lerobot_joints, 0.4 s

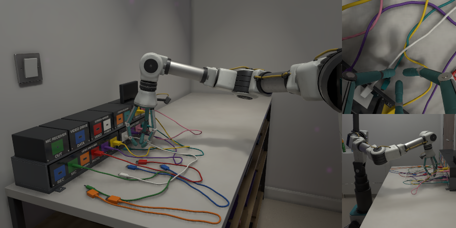R joints 79 50 -58 80 -107 95 101, 673 -296 34, 17 4 -98, -24 97 0, 17, tips 0 -15 199, 13 8 199, -13 7 199. Torso joints 247. Base. Camera 199 549 393, 37 -89 -25, -93 -38 -1
{"j1.pos": 79.2, "j2.pos": 50.3, "j3.pos": -58.3, "j4.pos": 80.3, "j5.pos": -107.2, "j6.pos": 94.6, "j7.pos": 100.8, "grip.pos": 10, "thumb_x.pos": 0.0, "thumb_y.pos": -14.9, "thumb_z.pos": 199.3, "index_x.pos": 13.0, "index_y.pos": 7.7, "index_z.pos": 199.4, "middle_x.pos": -12.7, "middle_y.pos": 7.5, "middle_z.pos": 199.5, "t1.pos": 246.7, "forward.pos": 0.0, "left.pos": 0.0, "turn_left.pos": 0.0}

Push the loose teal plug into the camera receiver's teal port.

{"j1.pos": 77.1, "j2.pos": 50.4, "j3.pos": -58.7, "j4.pos": 78.9, "j5.pos": -107.9, "j6.pos": 92.1, "j7.pos": 100.1, "grip.pos": 6, "thumb_x.pos": 0.0, "thumb_y.pos": -11.1, "thumb_z.pos": 199.2, "index_x.pos": 9.5, "index_y.pos": 5.7, "index_z.pos": 199.4, "middle_x.pos": -9.2, "middle_y.pos": 5.0, "middle_z.pos": 199.5, "t1.pos": 246.6, "forward.pos": 0.1, "left.pos": 0.0, "turn_left.pos": 0.0}
